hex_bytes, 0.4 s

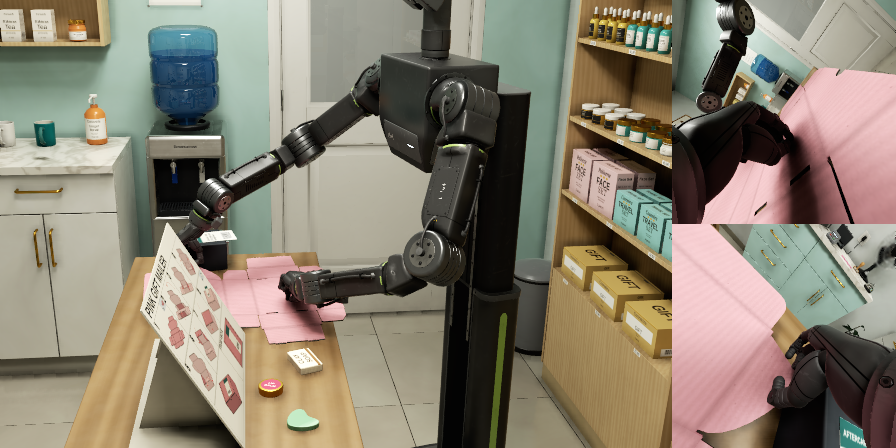R -371 735 1802, 9 100 2, -97 9 -20, 17, tips 14 20 90, 13 63 93, 5 37 63, -8 33 56, -18 33 50. L -97 759 1667, -33 85 41, 19 49 -85, 0, tips 12 -43 100, 20 -52 105, 5 -48 105, -8 -35 48, -18 -35 43. Base. Camera 768, 0 32 95, 100 -1 0

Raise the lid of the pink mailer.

8057B67497B58027EDFF28008008008007F27F1800800800800800800800800800800800800800800800FFF8008008008008008008008008008008008007FD80080E800800800
